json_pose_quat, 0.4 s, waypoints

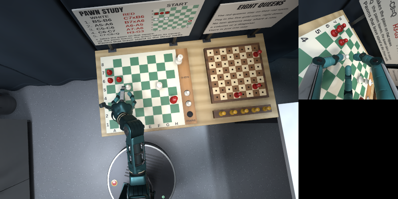R 533 209 72, 79 21 -58, 49 -77 41, 31, tips 0 -24 152, 21 12 152, -21 12 152. Base. Camera 419 56 1015, 12 3 -99, 26 -96 0
{"arm": {"position": [0.533, 0.209, 0.072], "rotation": [0.061, 0.822, 0.335, 0.457], "gripper": 0.031, "thumb": [0.000, -0.024, 0.152], "index": [0.021, 0.012, 0.152], "middle": [-0.021, 0.012, 0.152]}, "base": [0.000, 0.000, 0.000]}

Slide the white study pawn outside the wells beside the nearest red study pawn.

{"arm": {"position": [0.539, 0.201, 0.065], "rotation": [0.064, 0.822, 0.333, 0.457], "index": [0.020, 0.012, 0.152]}}
